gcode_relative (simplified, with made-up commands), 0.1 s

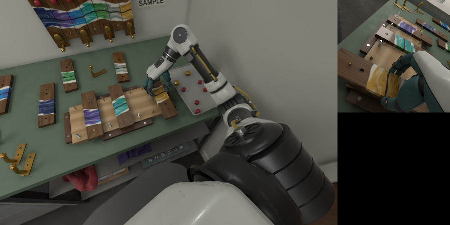R 415 -288 52, -19 8 -98, 27 96 3, 49, tips 15 14 125, 24 78 126, 6 78 125, -10 42 56, -22 41 51. Base. Head -39 54. Camera 84 -50 528, 40 -36 -84, -62 -78 5

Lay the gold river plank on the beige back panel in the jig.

G91 G1 X-0.1 Y-0.5 Z-3.3 A0.0 B0.0 C0.0 S34.7
